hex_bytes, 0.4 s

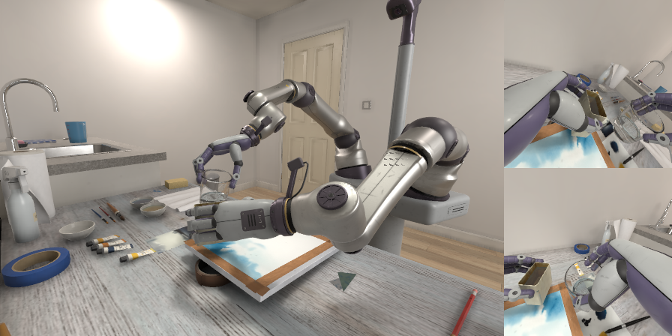R -94 163 617, -17 86 -49, -98 -20 -1, 70, tips 16 9 137, 27 95 138, 5 95 138, -15 90 134. L -69 204 488, -42 36 83, 89 3 45, 73, tips 21 -23 140, 28 -114 137, 5 -110 138, -17 -112 134. Camera 337, 0 21 98, 100 1 0

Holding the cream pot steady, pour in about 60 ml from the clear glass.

59EAB58098479CCA117A78008008008008008008008008008008008008205C8854A757F56FF735800800800800800800800800800800800800
